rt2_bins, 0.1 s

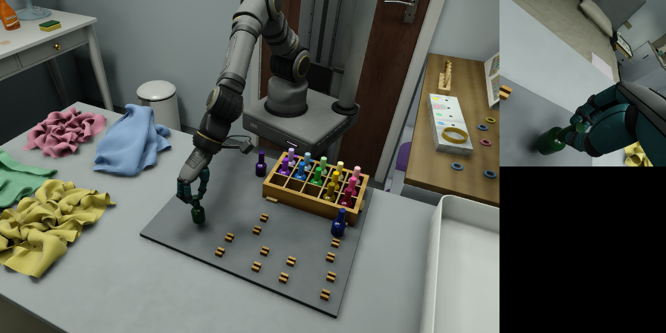R 594 137 884, 0 0 -100, 100 -8 0, 8, tips 13 30 104, 20 51 106, 6 50 106. Base. Camera 948 589 1439, -59 -50 -64, -65 76 1

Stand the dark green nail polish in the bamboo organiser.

0 113 138 134 127 129 126 255 128 128 128 128 128 128 128 128 128 128 128 128
